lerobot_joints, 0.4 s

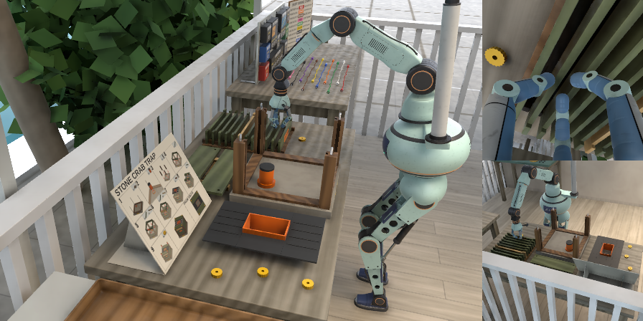R joints 8 50 84 1 39 -9, 553 -86 93, 0 -1 -100, 100 -1 0, 24, tips 0 -20 147, 17 10 146, -17 10 146. Torso joints 287. Base. Camera 206 1875 951, 23 -85 -47, -96 -27 3
{"j1.pos": 8.3, "j2.pos": 49.6, "j3.pos": 84.2, "j4.pos": 0.8, "j5.pos": 39.2, "j6.pos": -8.5, "grip.pos": 17, "thumb_x.pos": 0.0, "thumb_y.pos": -19.8, "thumb_z.pos": 146.8, "index_x.pos": 17.2, "index_y.pos": 9.7, "index_z.pos": 146.4, "middle_x.pos": -17.3, "middle_y.pos": 9.7, "middle_z.pos": 146.4, "t1.pos": 287.4, "forward.pos": 0.0, "left.pos": 0.0, "turn_left.pos": 0.0}

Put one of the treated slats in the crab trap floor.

{"j1.pos": 8.2, "j2.pos": 51.7, "j3.pos": 83.8, "j4.pos": 0.9, "j5.pos": 37.6, "j6.pos": -8.5, "grip.pos": 16, "thumb_x.pos": 0.0, "thumb_y.pos": -19.5, "thumb_z.pos": 146.3, "index_x.pos": 17.5, "index_y.pos": 9.7, "index_z.pos": 146.5, "middle_x.pos": -17.5, "middle_y.pos": 9.5, "middle_z.pos": 146.6, "t1.pos": 287.4, "forward.pos": 0.0, "left.pos": 0.2, "turn_left.pos": 0.0}
